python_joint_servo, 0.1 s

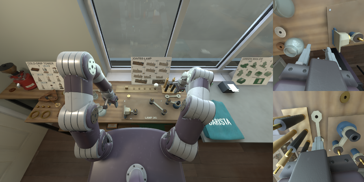R joints 23 43 30 65 3 37 59, 519 -379 103, 8 0 -100, -99 -10 -8, 0. L joints 0 24 14 127 0 16 -20, 358 187 151, 0 0 -100, -35 -94 0, 50. Torso joints 785. Base. Head 0 54. Camera 16 -1 821, 58 0 -81, 0 -100 0
right.servo_j([0.407, 0.757, 0.524, 1.129, 0.053, 0.654, 1.024])
right.gripper.move(0.000)
left.servo_j([-0.004, 0.424, 0.236, 2.208, -0.006, 0.276, -0.344])
left.gripper.move(0.050)
torso.move(0.785)
base.move(0.000, 0.000, 0.000)
head.move(-0.001, 0.948)

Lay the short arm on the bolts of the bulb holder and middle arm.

right.servo_j([0.409, 0.803, 0.516, 1.096, 0.052, 0.650, 1.040])
right.gripper.move(0.029)
